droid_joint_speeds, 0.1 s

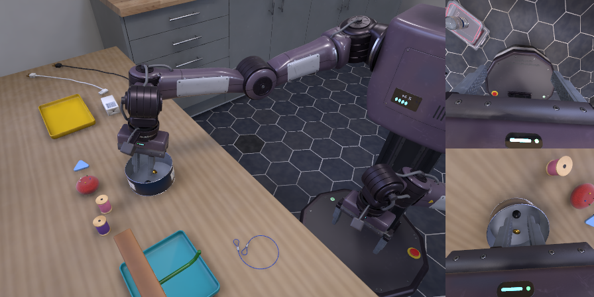R joints 74 23 7 26 -81 -94 15, 677 -419 842, 16 -12 -98, 66 -73 20, 25. L joints -3 6 -39 121 7 -115 33, 332 34 684, 0 0 -100, 0 -100 0, 110. Torso joints 561. Camera 878 123 1401, -49 -55 -68, -74 67 -2

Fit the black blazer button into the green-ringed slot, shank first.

[0.09, 0.04, -0.01, -0.21, 0.05, 0.03, -0.25, 0.77, 0.00, 0.00, 0.00, 0.00, 0.00, 0.00, 0.00, 0.00, 0.000]
